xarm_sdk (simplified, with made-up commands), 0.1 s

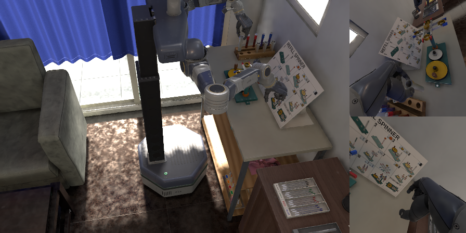R 463 -320 1022, 0 0 -100, 100 0 0, 33, tips 15 14 124, 15 79 125, 7 44 74, -10 40 66, -22 40 59. L 478 209 1025, 1 0 -100, -55 83 -1, 12, tips 15 -28 124, 15 -65 125, 7 -44 64, -10 -41 57, -22 -41 52. Base. Camera -170 -1250 2069, 10 65 -75, 99 -17 -2
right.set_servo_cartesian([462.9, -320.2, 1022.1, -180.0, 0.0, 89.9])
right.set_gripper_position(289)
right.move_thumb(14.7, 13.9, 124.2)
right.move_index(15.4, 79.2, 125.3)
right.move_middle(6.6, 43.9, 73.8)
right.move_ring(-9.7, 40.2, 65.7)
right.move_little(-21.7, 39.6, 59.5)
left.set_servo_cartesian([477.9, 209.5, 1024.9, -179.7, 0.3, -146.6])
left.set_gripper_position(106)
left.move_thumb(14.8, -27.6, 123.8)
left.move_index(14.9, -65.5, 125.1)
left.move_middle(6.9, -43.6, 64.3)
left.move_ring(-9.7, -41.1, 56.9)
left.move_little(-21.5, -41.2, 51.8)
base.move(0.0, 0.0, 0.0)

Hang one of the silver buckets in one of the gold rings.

right.set_servo_cartesian([463.3, -320.3, 1022.1, -180.0, 0.1, 89.9])
right.move_thumb(14.8, 13.9, 124.2)
right.move_index(15.4, 78.7, 125.3)
right.move_middle(6.6, 43.7, 73.6)
right.move_ring(-9.8, 40.4, 65.1)
right.move_little(-21.6, 39.6, 59.6)
left.set_servo_cartesian([440.2, 176.4, 1040.4, -179.2, 0.0, -149.1])
left.set_gripper_position(0)
left.move_thumb(16.3, -45.9, 118.1)
left.move_index(17.9, -46.3, 119.1)
left.move_middle(6.9, -44.4, 63.1)
left.move_ring(-10.5, -41.8, 56.4)
left.move_little(-21.2, -41.0, 52.0)
base.move(-0.2, -0.1, 0.0)
